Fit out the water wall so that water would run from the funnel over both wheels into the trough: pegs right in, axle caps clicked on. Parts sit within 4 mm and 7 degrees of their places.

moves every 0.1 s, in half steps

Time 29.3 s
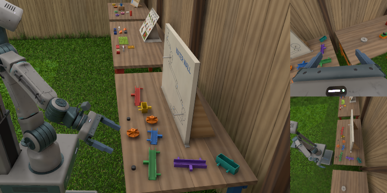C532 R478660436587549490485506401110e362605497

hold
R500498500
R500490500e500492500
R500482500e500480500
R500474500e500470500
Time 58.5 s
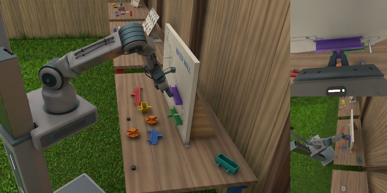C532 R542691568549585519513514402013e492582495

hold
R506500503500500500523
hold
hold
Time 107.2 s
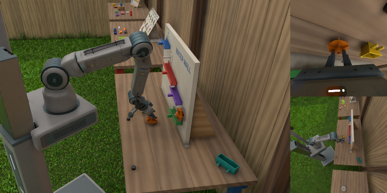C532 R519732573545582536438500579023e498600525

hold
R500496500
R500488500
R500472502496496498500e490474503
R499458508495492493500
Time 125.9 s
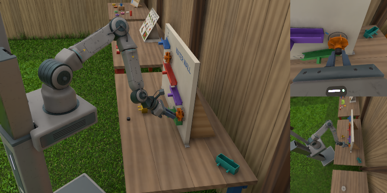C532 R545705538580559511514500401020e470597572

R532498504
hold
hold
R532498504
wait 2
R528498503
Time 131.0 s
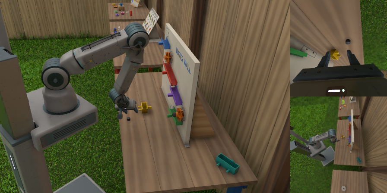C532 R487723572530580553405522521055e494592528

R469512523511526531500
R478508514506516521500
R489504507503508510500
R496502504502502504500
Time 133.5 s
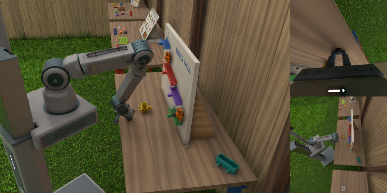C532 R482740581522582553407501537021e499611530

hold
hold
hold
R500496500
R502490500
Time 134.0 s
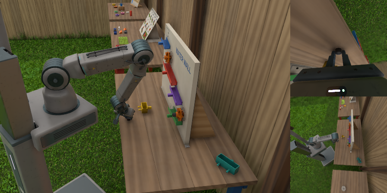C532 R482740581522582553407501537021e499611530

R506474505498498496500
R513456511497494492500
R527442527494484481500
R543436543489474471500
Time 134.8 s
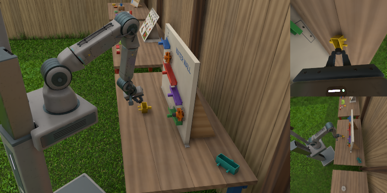C532 R499718596536579550408539505021e482585549

R569436566473464457500
R569436564471466456500
R571436564466466458500
R571436564464466460500
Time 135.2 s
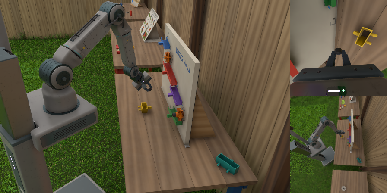C532 R516703612549576544431564466021e465576563

R566436560462466460500
R556438553462468462500
R538438538460470463500
R522438523458472463500
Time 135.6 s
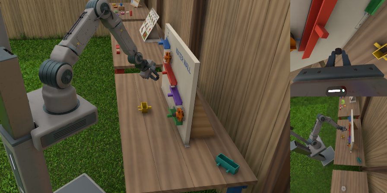C532 R526689622559572535462564434021e447575576

R507436511458472463500
R500436504456472465500
R496438500453474467500
R496436502451476468500
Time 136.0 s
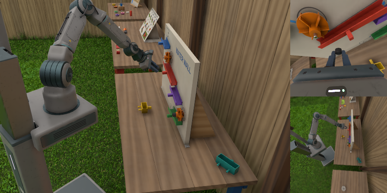C532 R526675624571566526492544411021e426576585

R496436502449478470500
R496436502449480472500
R496446500454484477500
R496456500462488484500
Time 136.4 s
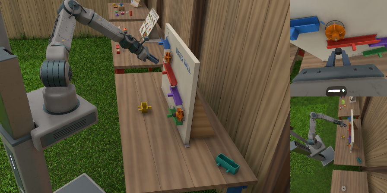C532 R525662624580559514511510401021e409580589

R498472498473492491500
R500486500487496494500
R500496500
hold
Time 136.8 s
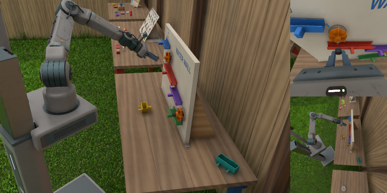C532 R525659624581557511514500401021e405581590

R502500498500500500500
hold
hold
hold
R502500500
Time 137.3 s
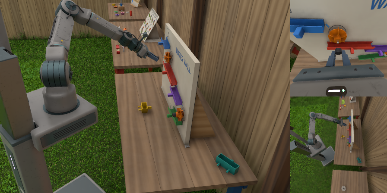C532 R525659624581557511514500401021e405581590

R506500501
R512498499
R518498500
R522496502
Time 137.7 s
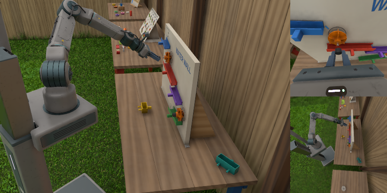C532 R528658624581557511514500401021e408581590

R522498502
R520498502
R518498502
R516500502
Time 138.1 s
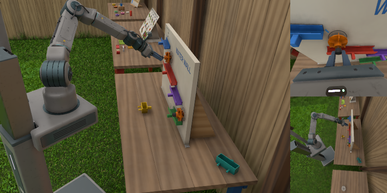C532 R531658625581557511514500401021e412581590

R514500502
R510500501
hold
hold
R504500500
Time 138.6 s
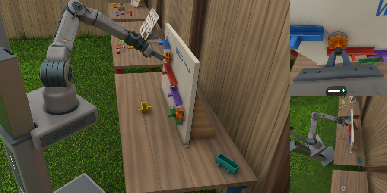C532 R533658625581557511514500401021e414582590

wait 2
R506500501
R510500501
R514500502
R518500502
R524500501
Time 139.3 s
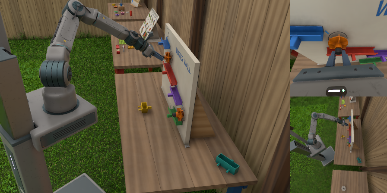C532 R533658625581558511514500401021e414582590

R528498501
R530498503
R532498504
hold
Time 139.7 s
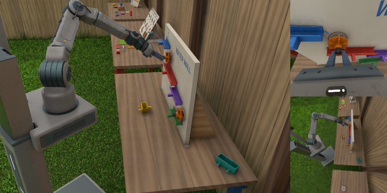C532 R533658625580558511514499401021e416581590

R532498504
hold
hold
R526498501
R522498500
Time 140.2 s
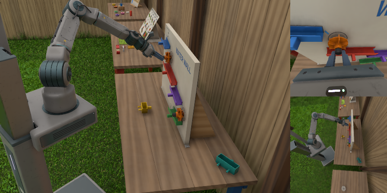C532 R534658625580559511514499401021e416581589

R512498499
R504498498
R500498498
R496498496
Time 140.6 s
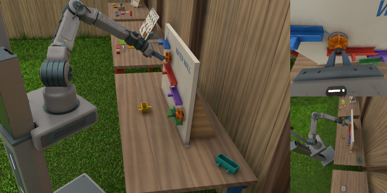C532 R534658625581558511514500401021e414581590

R496498496
R496498496
R496498498500500498500
hold
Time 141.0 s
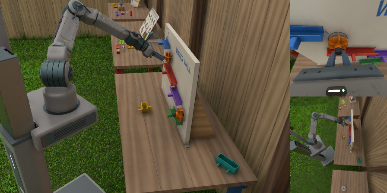C532 R534658625581557512514500401021e414581590

R494498497
R494498497500500500515
hold
R496498500
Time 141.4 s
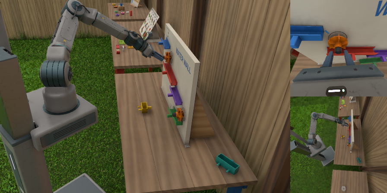C532 R532658625581557512515500401036e413581590

hold
R502500498
R502500496500502500500
hold
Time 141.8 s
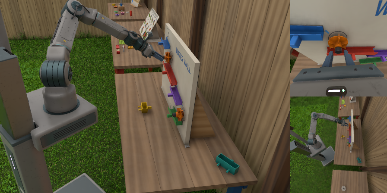C532 R532658625581557512514500401036e413581590

hold
hold
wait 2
R496500500
R490498497
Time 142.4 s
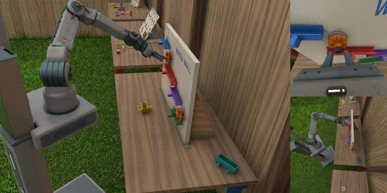C532 R532658625581557511514500401036e412582590

R473496493
R457496487
R445498472500500504500
R443500453499500508500
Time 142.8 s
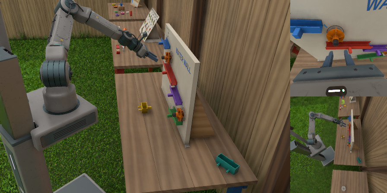C532 R523658621580559511514500401036e405579589

R452500428497500512500
R460502409496500514500
R463504399498500516500
R465504397498500516500
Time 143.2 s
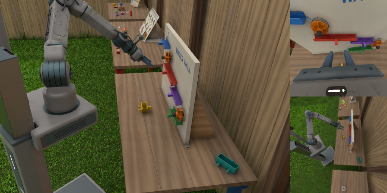C532 R514658601574566511514500401036e403566579

R465504397496500516500
R465504396496500516500
R465504396496500518500
R467504400496500516500
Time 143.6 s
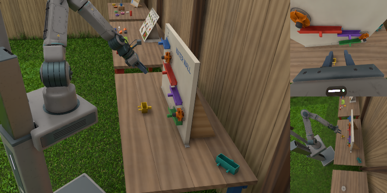C532 R507659579566575509514499401036e407552566

R472502412496500514500
R476502431497500512500
R485502456499500508500
R494502477500502504500
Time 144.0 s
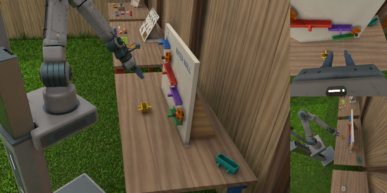C532 R502659566560579508514499401036e411545555

R499500492
hold
hold
hold
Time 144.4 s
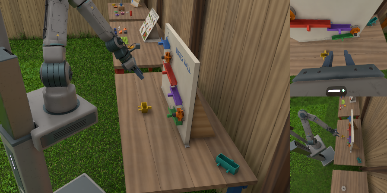C532 R502659565560580507514499401036e411544554

R500502502
R500510500e500510500
R500524500e500524498
R500540500e500538500
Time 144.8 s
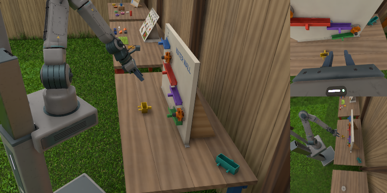C532 R502663566560580507514499401036e411547554

R500550500e503548506
R500554500e503550510
R500548500e501546506
R500542498e500542500
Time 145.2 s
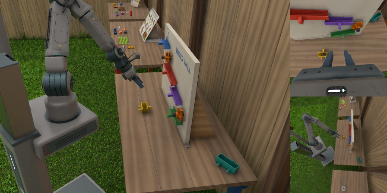C532 R502674566560580507514499401036e412557556

R500538498e498540498
R500532500e497536490
R500518500e496522485
Re497508490
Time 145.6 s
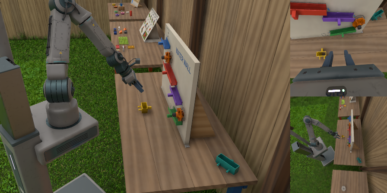C532 R502679565560580507514499401036e411564554

hold
hold
hold
hold
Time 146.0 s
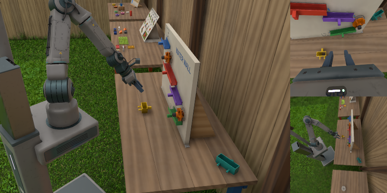C532 R502679566560580507514499401036e411564554

B506500507
B518500522
R502502504 B533501538
R501502506 B544501546
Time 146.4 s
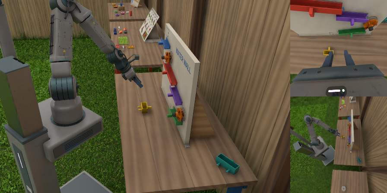C532 R501679582559580513523499403036e411564560

B550501550
B549501552
R498500502500498500500 B541501546
R498500500 B528500532
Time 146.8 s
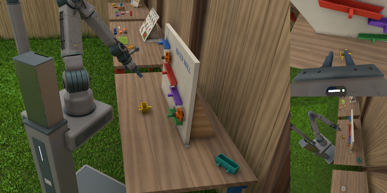C532 R499679613556580522539499408036e413564576

R500498496500500500500 B512499513
R503498494
hold
hold
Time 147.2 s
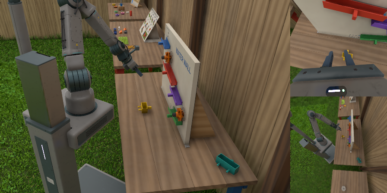C532 R499679613556580522539499408036e414564579

hold
hold
hold
hold
